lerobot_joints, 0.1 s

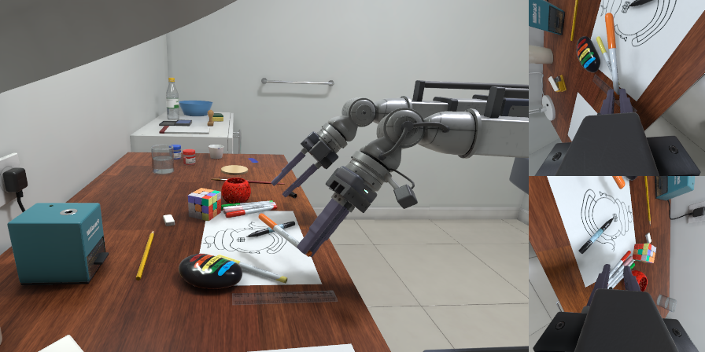R joints 0 81 67 5 -46 -78, 762 -158 829, 69 6 -72, 71 -27 66, 25. L joints -12 70 102 -18 -57 -40, 749 82 811, 59 14 -80, -65 -50 -57, 9. Torso joints 512. Camera 872 568 1089, -9 -95 -31, -100 8 4
{"right_j1.pos": 0.3, "right_j2.pos": 80.7, "right_j3.pos": 66.9, "right_j4.pos": 5.0, "right_j5.pos": -46.3, "right_j6.pos": -78.1, "right_grip.pos": 31, "left_j1.pos": -12.1, "left_j2.pos": 70.1, "left_j3.pos": 101.8, "left_j4.pos": -17.7, "left_j5.pos": -56.9, "left_j6.pos": -39.7, "left_grip.pos": 12, "t1.pos": 511.7}

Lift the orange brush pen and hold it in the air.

{"right_j1.pos": 1.3, "right_j2.pos": 83.1, "right_j3.pos": 69.3, "right_j4.pos": 11.2, "right_j5.pos": -46.5, "right_j6.pos": -92.9, "right_grip.pos": 31, "left_j1.pos": -14.4, "left_j2.pos": 65.9, "left_j3.pos": 97.4, "left_j4.pos": -18.6, "left_j5.pos": -53.4, "left_j6.pos": -47.3, "left_grip.pos": 10, "t1.pos": 511.7}
